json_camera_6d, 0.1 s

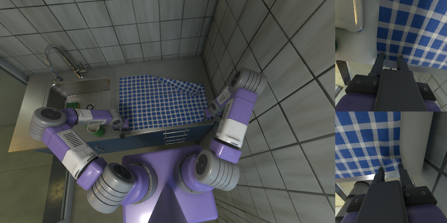R 286 48 1030, 0 41 91, 98 -20 9, 42. L -287 121 998, 0 41 91, 99 -14 6, 40. Camera 974, 0 -41 -91
{"right": {"position": [0.286, 0.048, 1.030], "rotation": [-0.215, -0.892, 0.397, 0.977, -0.197, 0.087], "gripper": 0.042}, "left": {"position": [-0.287, 0.121, 0.998], "rotation": [-0.155, -0.902, 0.403, 0.988, -0.142, 0.061], "gripper": 0.040}}

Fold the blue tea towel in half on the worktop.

{"right": {"position": [0.284, 0.048, 1.030], "rotation": [-0.215, -0.892, 0.397, 0.977, -0.197, 0.087], "gripper": 0.035}, "left": {"position": [-0.287, 0.121, 0.999], "rotation": [-0.155, -0.902, 0.402, 0.988, -0.142, 0.061], "gripper": 0.033}}
